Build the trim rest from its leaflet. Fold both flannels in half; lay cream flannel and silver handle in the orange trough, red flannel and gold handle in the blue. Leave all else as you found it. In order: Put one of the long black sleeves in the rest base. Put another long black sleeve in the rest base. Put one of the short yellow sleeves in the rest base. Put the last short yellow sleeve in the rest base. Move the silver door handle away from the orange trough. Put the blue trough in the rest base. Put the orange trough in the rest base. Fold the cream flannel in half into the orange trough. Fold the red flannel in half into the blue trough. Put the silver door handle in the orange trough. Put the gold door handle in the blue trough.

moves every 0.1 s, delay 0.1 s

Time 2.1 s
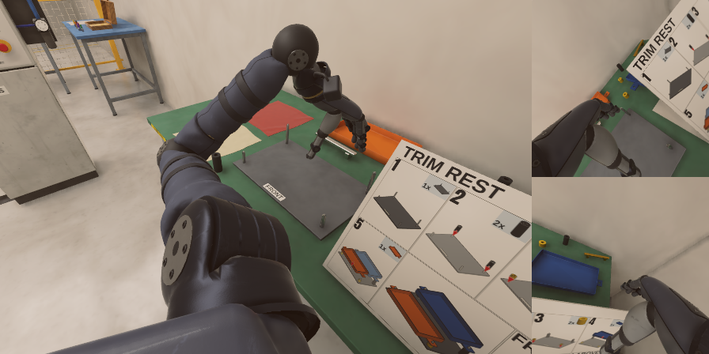C539 R612542272500600500597500526096t515488623i521606624m504606625r487607622l472604602e595518188 L540569357500600500403500474096t515512623i521394624m504394625r487393622l472396602e457573355 E575540

hold
E492501
E470502
E439504
E407506
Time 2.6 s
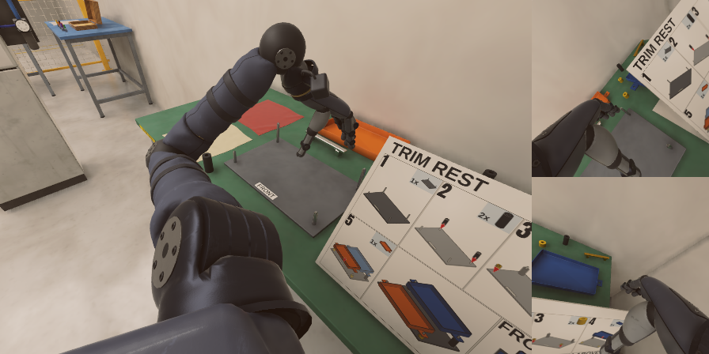C540 R608542279500600500595500532096t515488623i521606624m504606625r487607622l472604602e597518195 L531569360500600500405500468096t515512623i521394624m504394625r487393622l472396602e448573351 E571540

E380508
E361510
E352511
E355510
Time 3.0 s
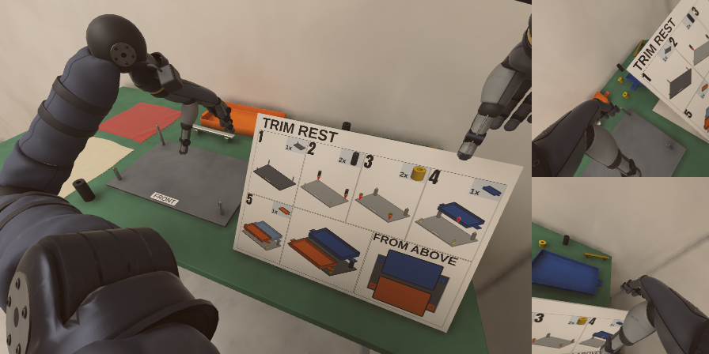C542 R568541327500600500566500575096t515488623i521606624m504606625r487607622l472604602e601517248 L461568357500600500434500424096t515512623i521394624m504394625r487393622l472396602e393572308 E541542

E369509
E393507
E425505
hold
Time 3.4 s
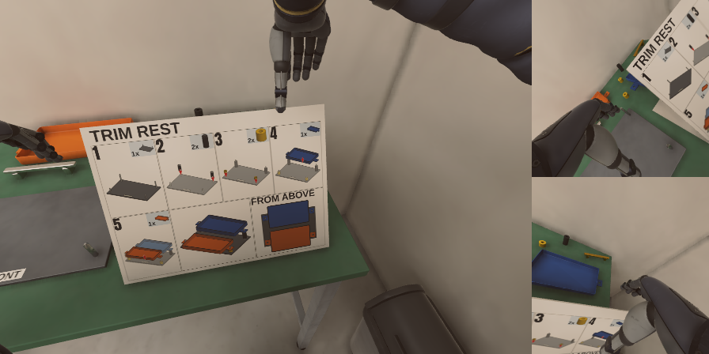C544 R505540347500600500516500599096t515488623i521606624m504606625r487607622l472604602e575516298 L398567317500600500484500401096t515512623i521394624m504394625r487393622l472396602e367571240 E509545

hold
hold
hold
hold
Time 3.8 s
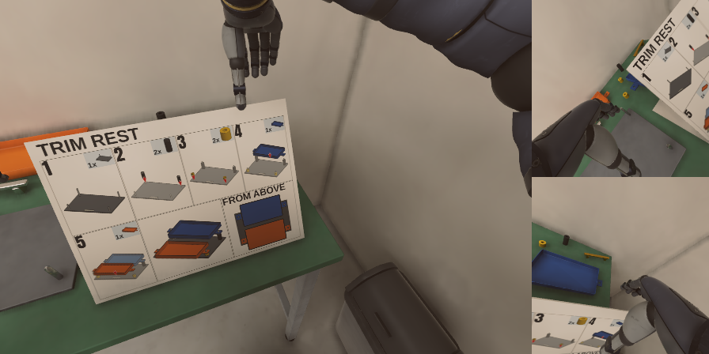C544 R494540347500600500506500600096t515488623i521606624m504606625r487607622l472604602e568516305 L390567306500600500494500400096t515512623i521394624m504394625r487393622l472396602e366571227 E503545

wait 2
R500499500 L500499500
R500494500e500495500 L500494500e500495500
R500488500e500487500 L500487500e500488500
R501482499e500481500 L501481500e500481500
R501476499e500478499 L501477499e499478501
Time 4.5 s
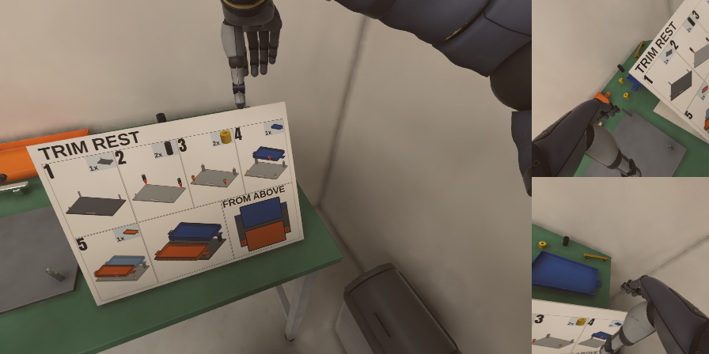C544 R494540347500600500506500600096t515488623i521606624m504606625r487607622l472604602e568516305 L390566306500600500494500400096t515512623i521394624m504394625r487393622l472396602e366571227 E503545

R500474500e499478499 L500475499e499478502
R500478500e499480500 L500478500e500479501
R500481500e500480500 L500480500e500480500
R500481500e500480500 L500481500e500481500
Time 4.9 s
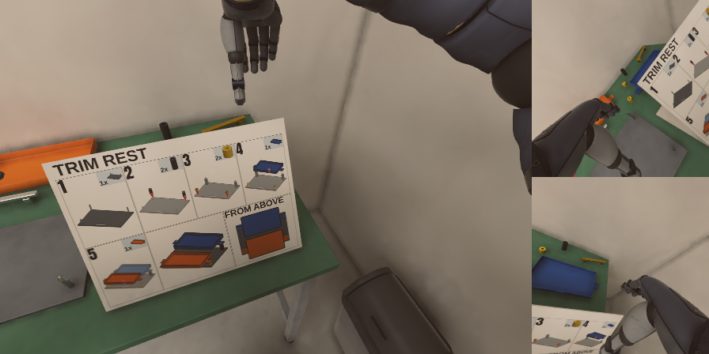C544 R494538347500600500506500600096t515488623i521606624m504606625r487607622l472604602e567515305 L390565306500600500494500400096t515512623i521394624m504394625r487393622l472396602e366570227 E503545

R501481500e500480500 L500481500e500481500
R501481500e500481500 L500481500e500481500
R500480500e500481500 L500480500e500481500
R500480500e500481500 L501480500e500480500
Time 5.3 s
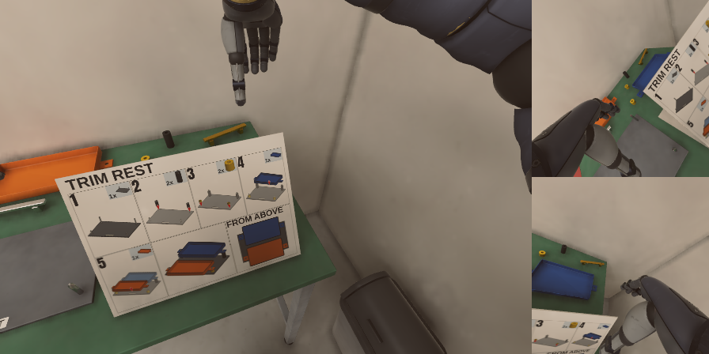C544 R494538347500600500506500600096t515488623i521606624m504606625r487607622l472604602e568515305 L390565306500600500494500400096t515512623i521394624m504394625r487393622l472396602e366570227 E503545

R500482500e500481500 L501481500e500481499
R500483499e501482500 L500482500e500482499
R500485499e501483501 L500485500e501484498
R501491500e501489502 L500492500e502489496
